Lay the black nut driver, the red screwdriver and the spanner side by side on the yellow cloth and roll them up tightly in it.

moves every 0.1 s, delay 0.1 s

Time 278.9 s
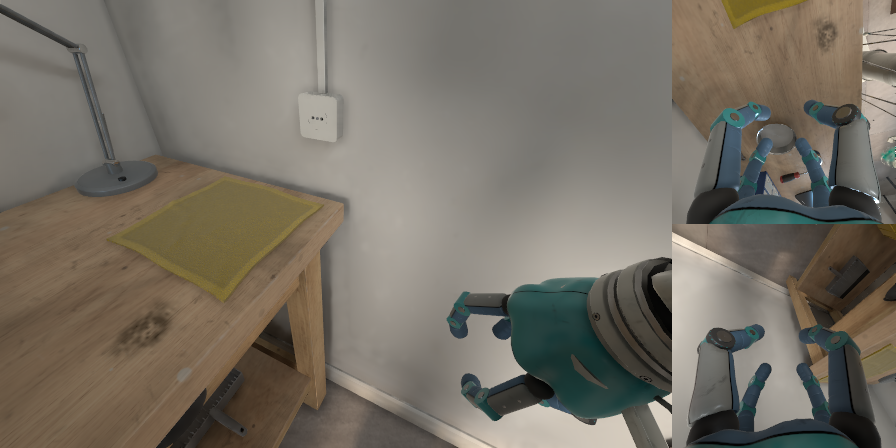C536 R535563282485591538431463562049t500467623i529500623m500529623r471500623e557550201 L394517301500600500600500501047t500533623i527500623m500473623r473500623e356442241

Rt500514495i475500490m500475490r525500490 L443530491500496501500t500487495i477500490m500523490r523500490
Rt500504499i495500498m500495498r505500498 L443530491500496501500t500497500i499500500m500501500r501500500
Rt500514496i486500494m500486494r514500494 L444530492500496500500t500487496i486500494m500514494r514500494
Rt500496503i513500505m500513505r487500505 L444530492500496500500t500502503i511500505m500489505r489500505
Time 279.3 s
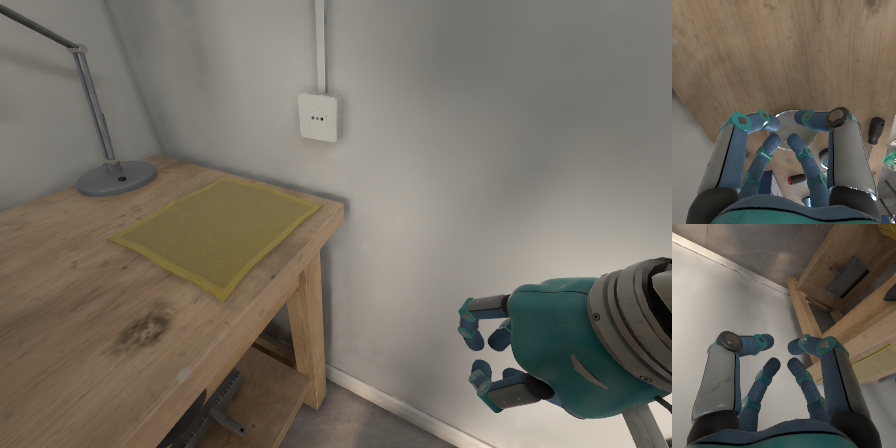C536 R535563282485591538431463562024t500477621i515500619m500515619r485500619e557550201 L370531298500600499600500507026t500523621i516500620m500484620r484500620e356440237

L444530491500496501500
L444530491501496501500i511500504m500489504r489500504
L445529491501496500500
L445529492500496500500
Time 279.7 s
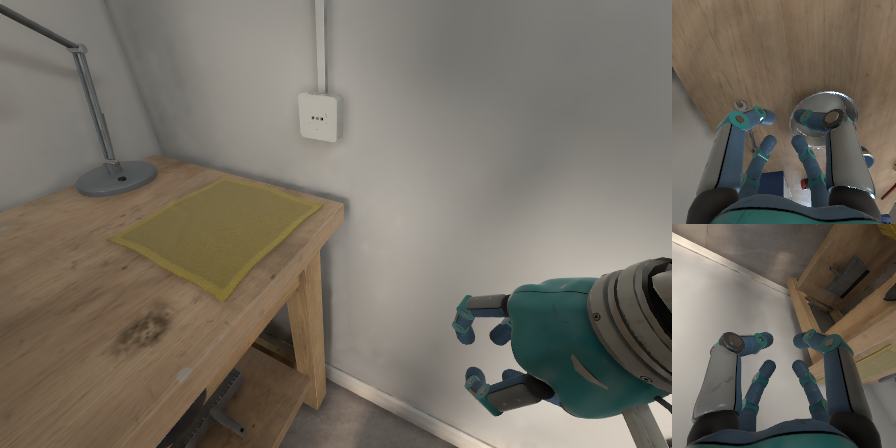C536 R535563282485591538431463562038t500474623i525500623m500525623r475500623e557550201 L345544295500600500599500514035t500525623i523500623m500477623r477500623e355444241

L445530492500496501500
L446529492500496501500
L455523493500497501500
L468515496501498501500
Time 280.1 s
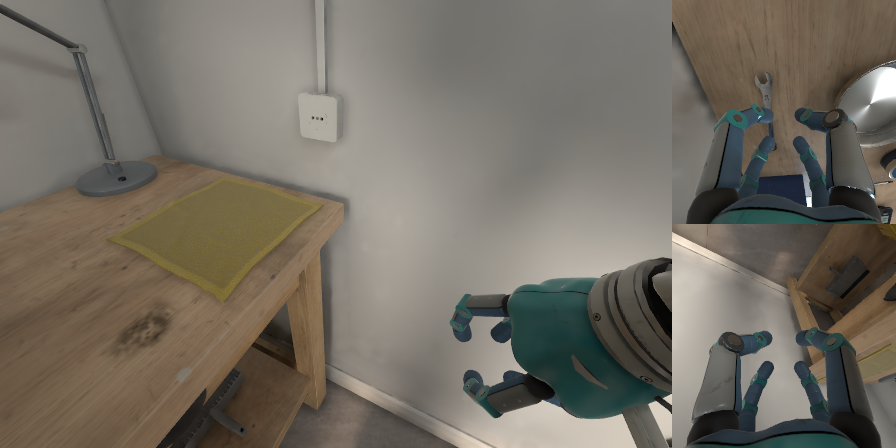C536 R536563282485591538431463562040t500474623i526500623m500526623r474500623e557550201 L322558292501600499598500520036t500525624i524500623m500476623r476500623e353456250

L483507498
L494501499
hold
hold
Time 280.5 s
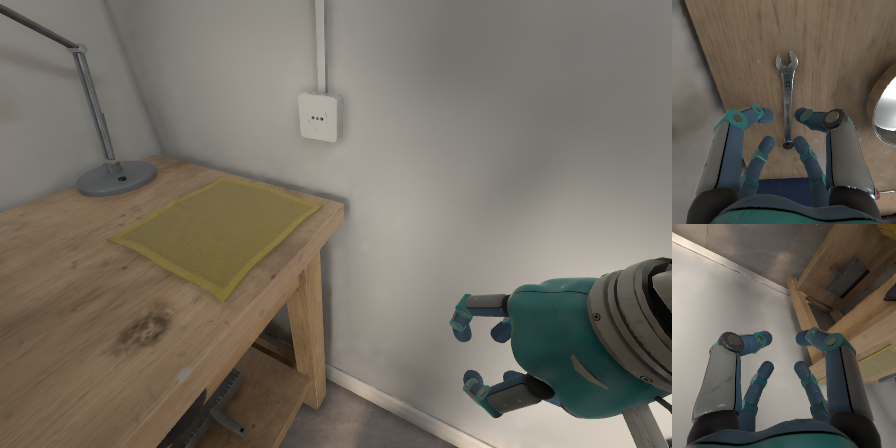C536 R536563282485591538431463562040t500474623i526500623m500526623r474500623e557550201 L316561291500600500598500521036t500525624i524500623m500476623r476500623e353459251

hold
hold
hold
L501498499
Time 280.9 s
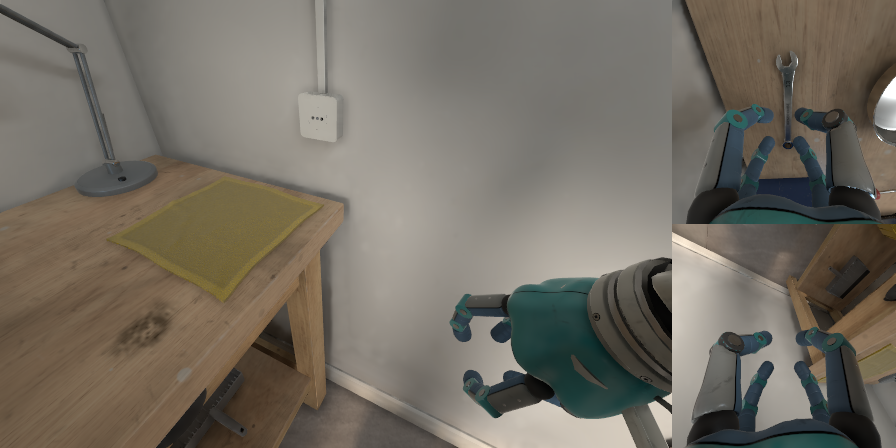C536 R535563282485591538431463562040t500474623i526500623m500526623r474500623e557550201 L316561291500600500598500521036t500525624i524500623m500476623r476500623e353459251

hold
hold
hold
L500504498
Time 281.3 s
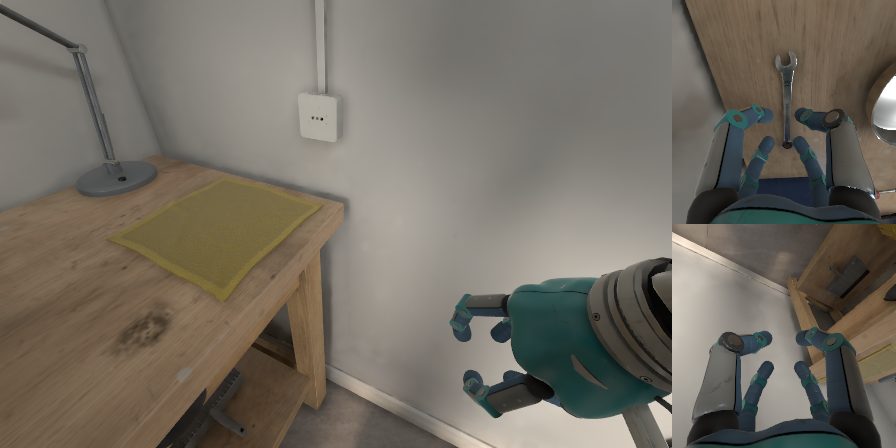C536 R535563282485591538431463562040t500474623i526500623m500526623r474500623e557550201 L316561291500600500598500521036t500525624i524500623m500476623r476500623e353458251

L500511496
L499519494
L499525494500499500500e501516510
L499523495
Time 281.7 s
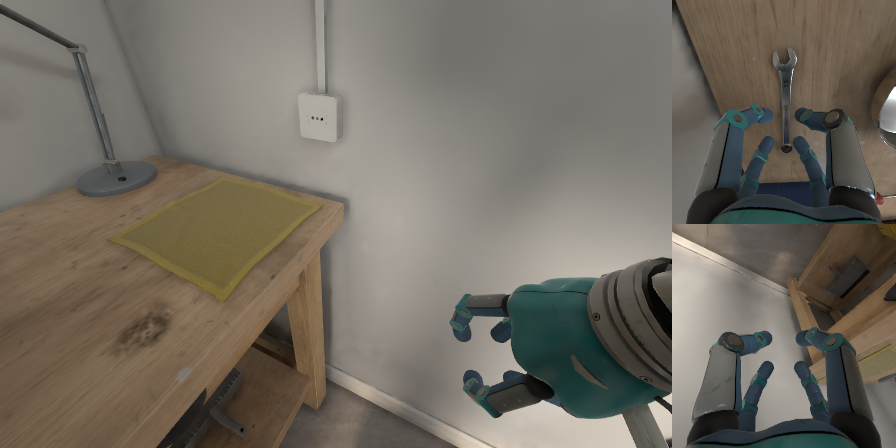C536 R535563282485591538431463562040t500474623i526500623m500526623r474500623e557551201 L316567289500600500598500521036t500525624i524500623m500476623r476500623e353463254

L500517498500500500500
L500514498
L500512499
L500509500
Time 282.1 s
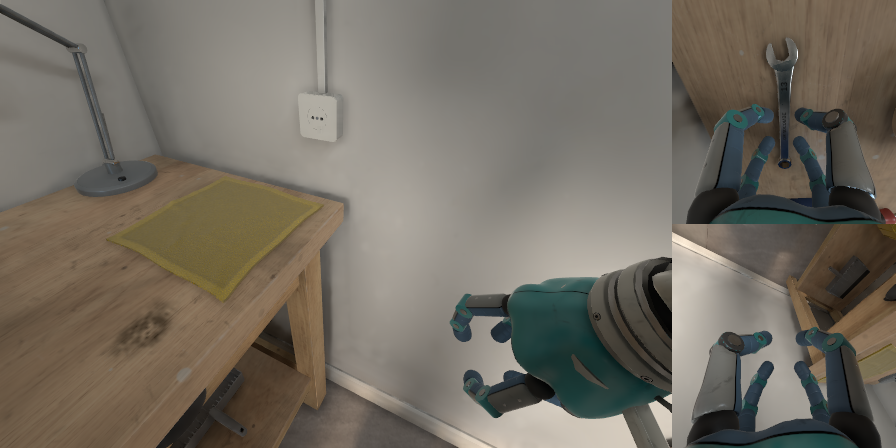C536 R536563282485591538431463562040t500474623i526500623m500526623r474500623e557550201 L316575288500600500598500522036t500525624i524500623m500476623r476500623e353469256

L500506501
L500503500
hold
hold
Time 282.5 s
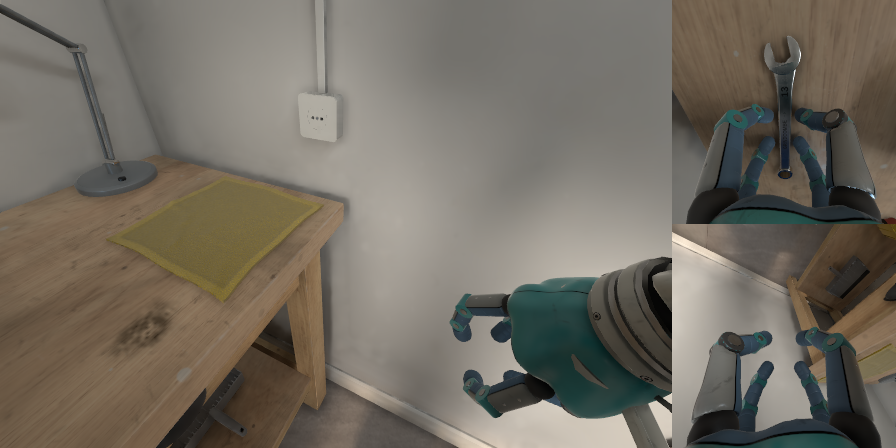C536 R535563282485591538431463562040t500474623i526500623m500526623r474500623e557550201 L316577288500600500598500522036t500525623i524500623m500476623r476500623e354470256

Lt500494500i495500500m500505500r505500500
hold
Lt500494500i495500500m500505500r505500500
Lt500494500i495500500m500505500r505500500
Lt500494500i495500500m500505500r505500500
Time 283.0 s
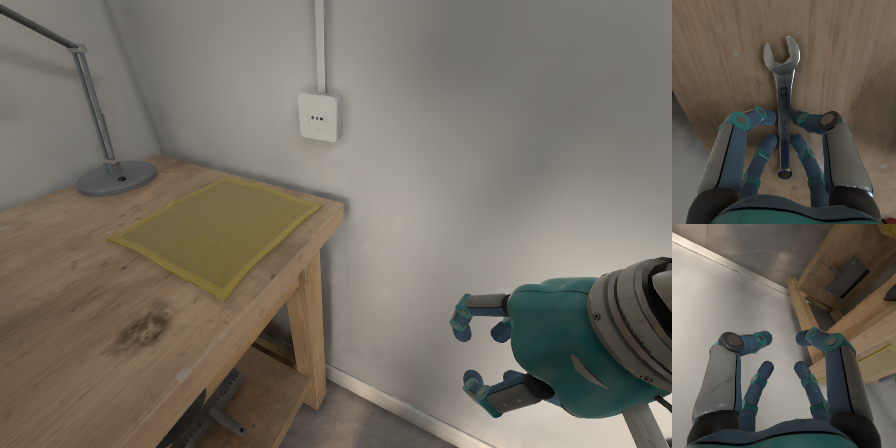C536 R535563282485591538431463562040t500474623i526500623m500526623r474500623e557550201 L316577288500600500598500522026t500519624i520500623m500480623r480500623e354470256

Lt500494500i495500500m500505500r505500500
Lt500497500i494500500m500506500r505500500
L500500499t500497499i498500499m500502499r502500499
L500500499t500492496i490500495m500510495r509500495
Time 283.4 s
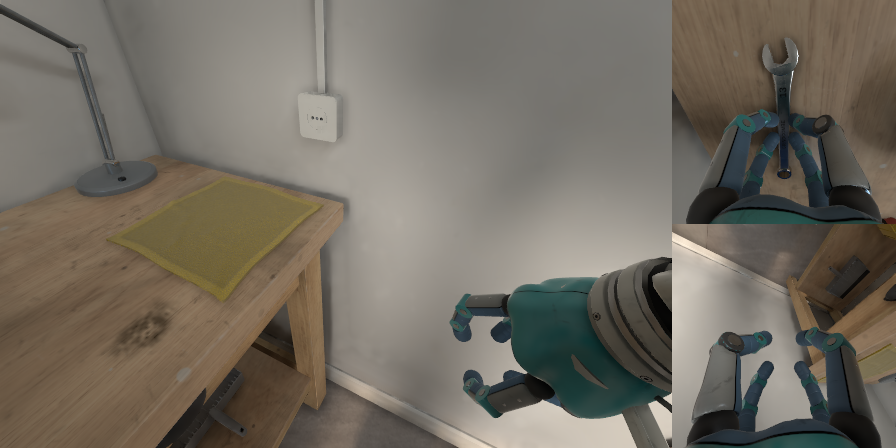C536 R535563282485591538431463562040t500474623i526500623m500526623r474500623e557550201 L316577288500600500598500522018t500516624i516500624m500484624r484500624e353470256

Lm500509495
Lm500509496r508500497
Lt500494497i490500495m500509496r509500496
Lt500493497i489500495m500510495r510500495
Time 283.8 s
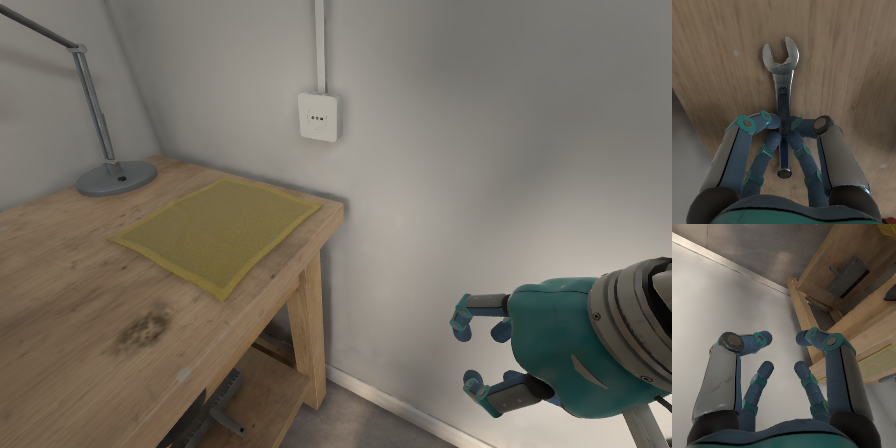C536 R535563282485591538431463562040t500474623i526500623m500526623r474500623e557550201 L316577288500600500598500522013t500512623i515500623m500486623r486500623e353470256

Lt500492496i488500494m500512494r511500494
Li486500493m500513493r513500493
L500495499t500491495i485500492m500514493r514500493
L500487499t500490495i484500492m500515492r515500492
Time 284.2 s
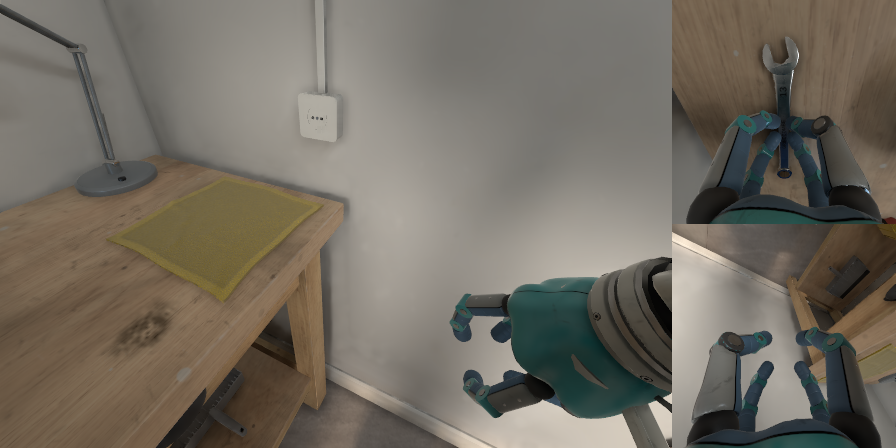C536 R535563282485591538431463562040t500474623i526500623m500526623r474500623e557551201 L316577288500600500598500522013t500512623i514500623m500486623r486500622e353470256

L500474500t500489494i483500491m500517491r516500491
L501462500t500488493i482500489m500518490r518500490
L509458504t500487493i480500489m500519489r519500489
L522465511500499500500t500486492i479500487m500520488r520500488
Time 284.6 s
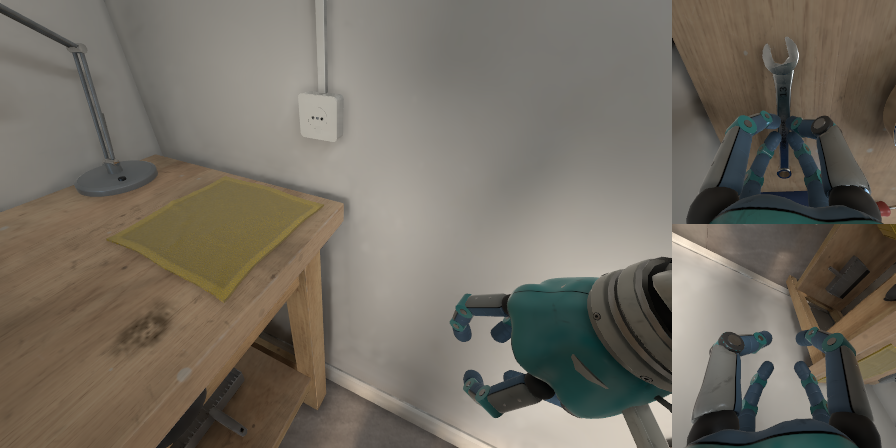C536 R536563282485591538431463562040t500474623i526500623m500526623r474500623e557550201 L316565288500600500598500522012t500512623i514500623m500486623r486500623e353458251

L535477518i478500486m500521487r521500487
L544489523500498499500
L548497526
L550499527
